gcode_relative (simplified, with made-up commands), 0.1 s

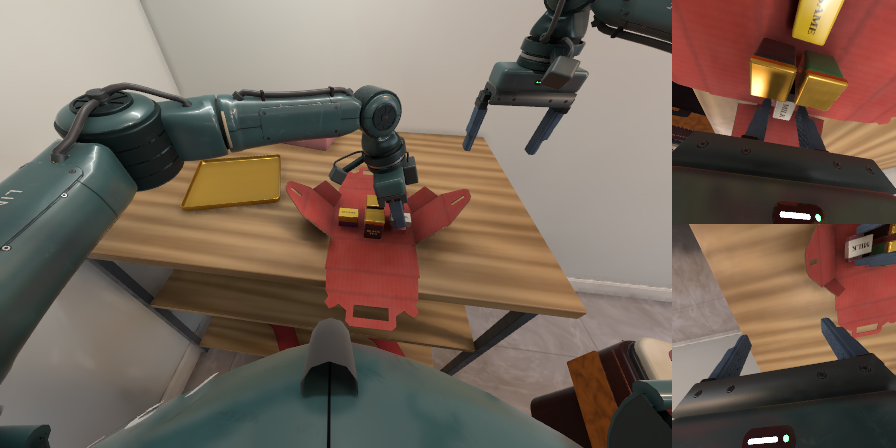R 509 -303 962, 0 -1 -100, 15 99 -1, 98. L 459 -134 842, -4 -34 -94, 99 -14 0, 35. Base. Head -1 46. Camera 110 -2 1177, 69 -1 -72, -2 -100 0

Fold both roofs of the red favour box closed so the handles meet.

T1 G91 G1 X4.0 Y4.9 Z-1.2 A0.0 B-0.5 C0.0 S98.2
T2 G91 G1 X0.0 Y0.1 Z7.5
